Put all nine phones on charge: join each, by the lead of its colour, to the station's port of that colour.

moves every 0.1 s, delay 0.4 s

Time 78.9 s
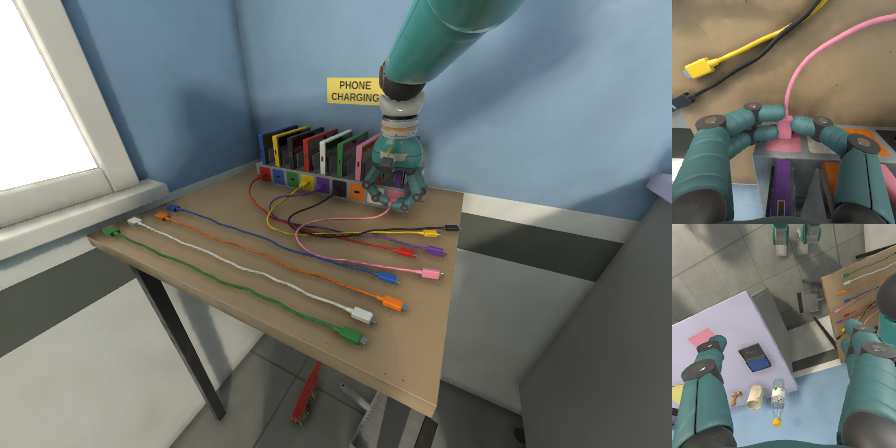C531 R563452256500600500430500572126t500425646i512574647m488574647e597429200 L530559367506600508411502545008t500515629i512493630m488487630e521477291 E546531

L499500500t500504500i500490500m500495500
L499501499499500500500t500507501i500487501m500492500
Lt500507501i500486501m500492500
L499500499i500492501m500495501
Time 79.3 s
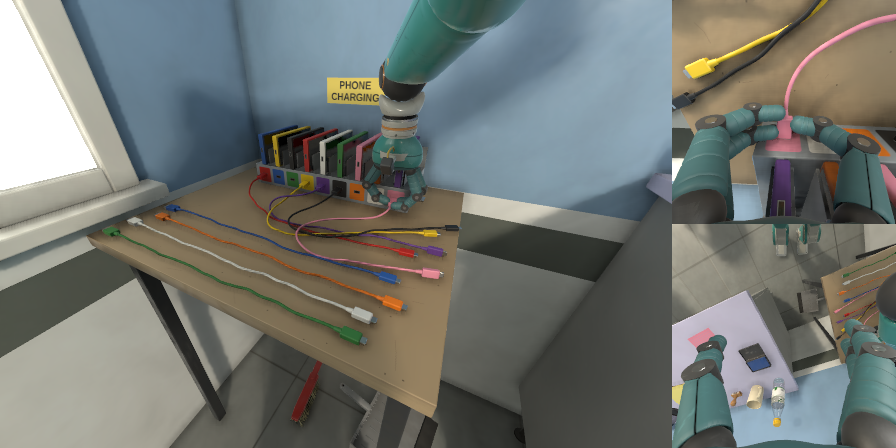C531 R563452256500600500430500572126t500425646i512574647m488574647e597429200 L530559366506600508411502545008t500515629i512493630m488487630e521477291 E546531

L499497498t500501500i500497501m500498501
L498494495
L494490488i500501500m500501500
L487487482500499500500t500503500i500497500m500497500
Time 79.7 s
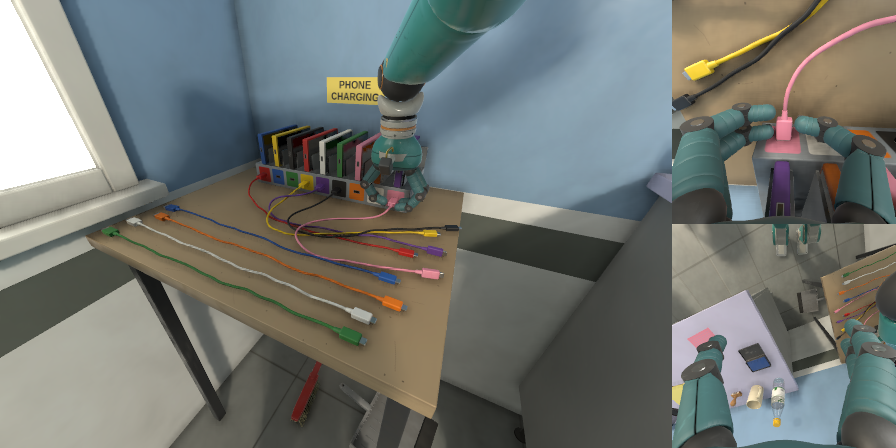C531 R563452256500600500430500572126t500425646i512574647m488574647e597429200 L529559366506600507411502545022t500520630i512482630m488481630e521477291 E546531

L472488483500493501500t500505500i500496500m500496500e507488484
L455491488499487501500e503489493
L443494496498482501500e499493505
L438497503498479502500e495497515
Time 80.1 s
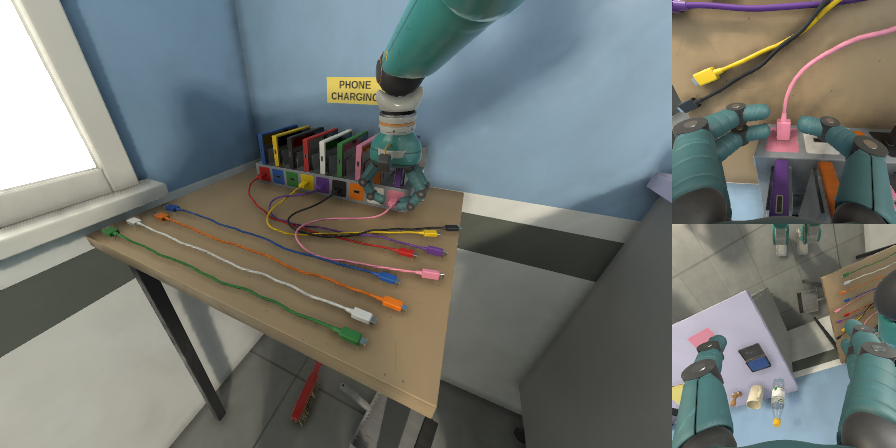C531 R563452256500600500430500572126t500425646i512574647m488574647e597429200 L528556363506600507411502545026t500522630i512479631m488479631e522475288 E546531

L436499506498478502500e491499523
L437498508499478502500e488500527
L437498508499478502500e486501530
L437499507498478502500e483502533
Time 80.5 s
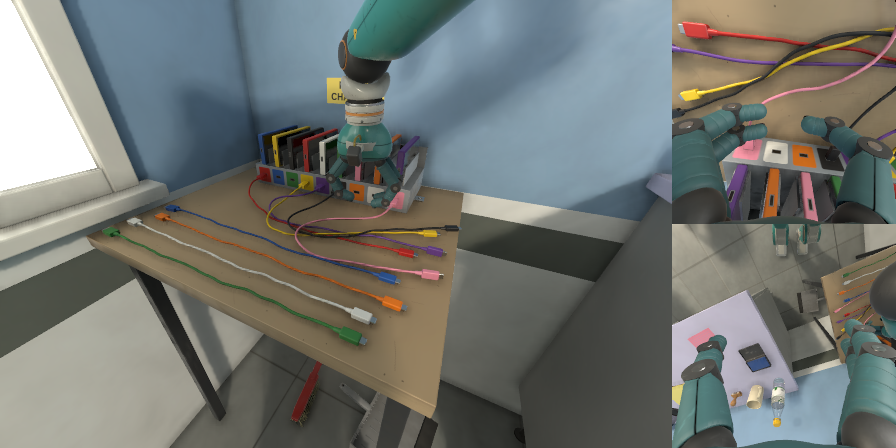C531 R563452256500600500430500572126t500425646i512574647m488574647e597429200 L506552358504600507403502524034t500526630i512475631m488475631e523471287 E546531

L437499507498478502500e479502534
L437498508499478502500e475503535
L437498508499478502500e471504535
L438499507498478502500e468505535
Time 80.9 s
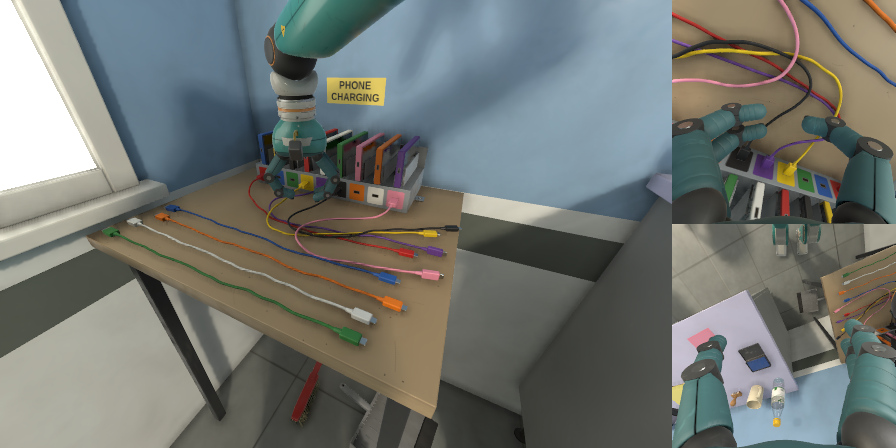C531 R563452256500600500430500572126t500425646i512574647m488574647e597429200 L481551361500600506400500495035t500527630i512475631m488475631e519471296 E546531

L438499508499478502500e464506535
L439501508499479502500e461508533
L443503507499482501500e460509528
L452506507499485501500e463509522
